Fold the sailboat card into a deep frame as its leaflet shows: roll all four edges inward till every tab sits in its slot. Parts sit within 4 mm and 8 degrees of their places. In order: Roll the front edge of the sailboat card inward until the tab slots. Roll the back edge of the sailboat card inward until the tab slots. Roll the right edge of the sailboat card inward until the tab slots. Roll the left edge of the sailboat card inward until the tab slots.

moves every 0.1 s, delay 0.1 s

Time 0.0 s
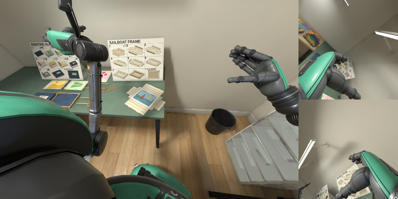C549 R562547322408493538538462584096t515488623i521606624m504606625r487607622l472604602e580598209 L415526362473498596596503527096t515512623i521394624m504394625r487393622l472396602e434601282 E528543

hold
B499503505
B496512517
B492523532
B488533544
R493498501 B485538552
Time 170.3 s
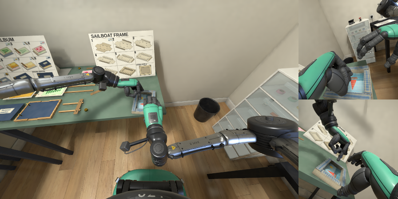C551 R496603317494575566493433574090t515494625i521599626m504600626r488601622l473596607e585574275 L483602337543588482414535464000t521456580i517453624m506456574r490460566l478461560e390542279 E501541

R519491494503495500500t500497499l499506497 L476487486509488495500i500499500
R521490494503494500500 L472487484511487494500
R523491494503494501500r500501500 L469489482512486494500
R525491493503493501500 L467490480514484494500
R524492494503493501500e532475476 L468492480514485494500
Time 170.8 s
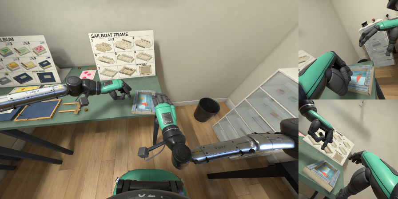C551 R506597314486571569486429569096t515488623i521605624m504606626r488606621l472604602e601566268 L470594331552585509427550453000t521456580i517452624m506456574r490460566l478461560e374541256 E501541

R519494494502494501500 L473495484512488497500
R511497497502496501500 L479498488509491498500
R506500500 L482499490508493498500
L482499491508493498500
L487499494506494499500
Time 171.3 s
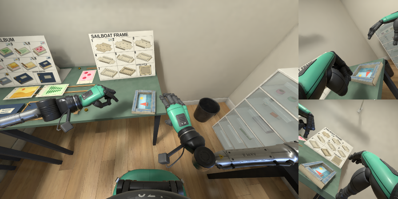C551 R514595312479568571481426565096t515488623i521605624m504606626r488607621l472604602e612558259 L456592324552577538441564451000t521456580i517452624m506456574r490460566l478461560e368538235 E501541

L494499497
hold
hold
hold
L500500500
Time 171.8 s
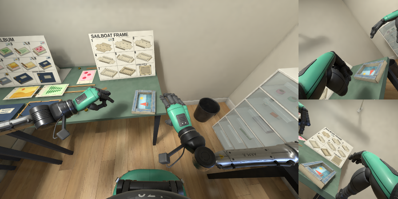C551 R514595312479568571481426565096t515488623i521605624m504606626r488607621l472604602e612558259 L452591322550574544444567451000t521456580i517452624m506456574r490460566l478461560e368535231 E501541

hold
hold
hold
hold
hold
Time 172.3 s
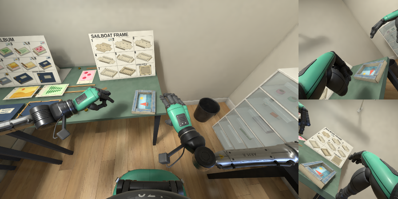C551 R514595312479568571481426565096t515488623i521605624m504606626r488607621l472604602e612558259 L452591322551574544444567451000t521456580i517452624m506456574r490460566l478461560e368536231 E501541

hold
